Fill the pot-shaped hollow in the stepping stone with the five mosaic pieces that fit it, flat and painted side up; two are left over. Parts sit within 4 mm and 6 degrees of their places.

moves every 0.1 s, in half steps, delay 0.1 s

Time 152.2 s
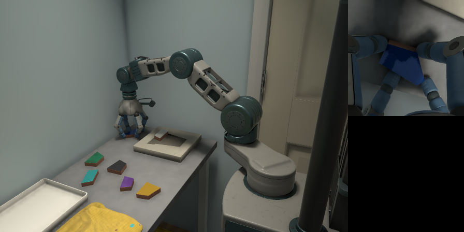C522 R452644545500600500423500437074t500453657i533500657m500546657r474500656e511560507

R500482500t500510498r508500496
R504464497500506500500r507500497
R511448494500516500500
R520446488500532500500
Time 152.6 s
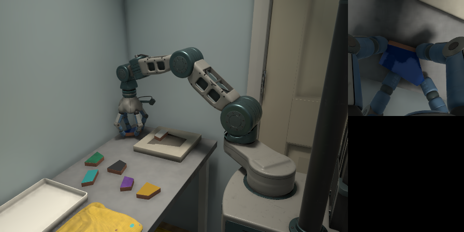C522 R453639544500600500421500439073t500454657i532500657m500545657r475500655e512557505

R529462482500548500500e532470488
R538482476500564500500
R550494472500578500500
R553498467498586498500
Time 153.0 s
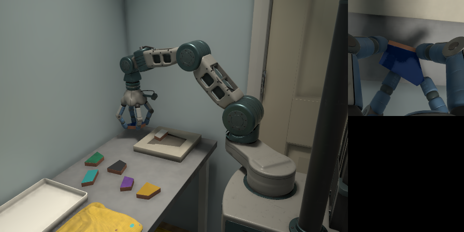C522 R460632541500600501403500474073t500454657i532500657m500545657r475500655e521549502

R554498465498590498500
R555498467498590500500
R555498467500590500500
R555498467500590498500
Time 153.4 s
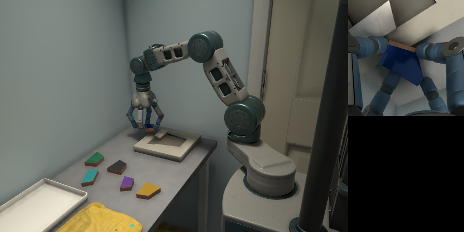C522 R471632533499600500408499538073t500454657i532500657m500545657r475500655e530541497

R552500465498590498500
R554500465498588500500e547478481
R555500467500588500500e549480478
R555498469500590500500i488499496m500486497r506499498
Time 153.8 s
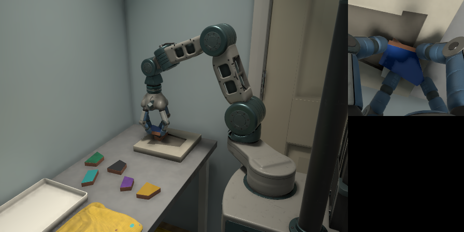C522 R483632526500600500450499586073t500454657i532500657m500545657r475500655e540536491

R553498467498590500500i488499496r506499498
R553498467498590498500i488499496r506499498
R555500467498590498500i488499496r506499498
R549504468500582498500i488498496r506499498
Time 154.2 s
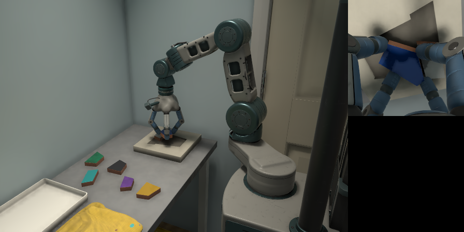C522 R494632520500600500513500599073t500454657i532500657m500545657r475500656e550533485

R542508474500568500500i488498496m499486497r506499498
R531514482498550500500i488498495m499486497r506499497
R520516488498532500500i488498496m499486497r506499497
R511512494500518498500i488498496m499486497r506499497
